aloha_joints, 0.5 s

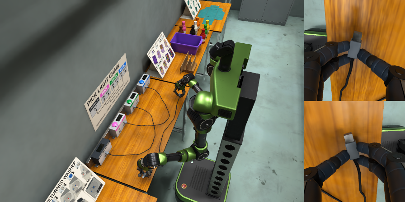R joints 30 -15 129 20 -79 149, 383 -358 42, 0 -3 -100, -100 -5 0, 9, tips 0 -15 144, 12 11 147, -12 11 146. L joints 45 -10 126 26 -84 140, 362 435 43, 0 2 -100, 100 1 0, 8, tips 0 12 144, 12 -14 146, -12 -12 146. Torso joints 688. Base. Camera -40 1027 1498, 31 -61 -73, -92 -40 -6
[0.780, -0.181, 2.192, 0.453, -1.467, 2.444, 0.07, 0.000, 0.012, 0.144, 0.012, -0.014, 0.146, -0.012, -0.012, 0.146, 0.529, -0.260, 2.257, 0.348, -1.383, 2.601, 0.07, 0.000, -0.015, 0.144, 0.012, 0.011, 0.147, -0.012, 0.011, 0.146, 0.688, 0.000, 0.000, 0.000]

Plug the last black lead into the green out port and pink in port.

[0.397, -0.031, 2.200, 0.325, -1.457, 2.205, 0.00, 0.000, -0.006, 0.135, 0.012, 0.002, 0.140, -0.012, 0.002, 0.140, 0.225, -0.071, 2.235, 0.245, -1.427, 2.304, 0.00, 0.000, 0.002, 0.136, 0.012, -0.007, 0.138, -0.012, -0.003, 0.140, 0.688, 0.000, 0.000, 0.000]
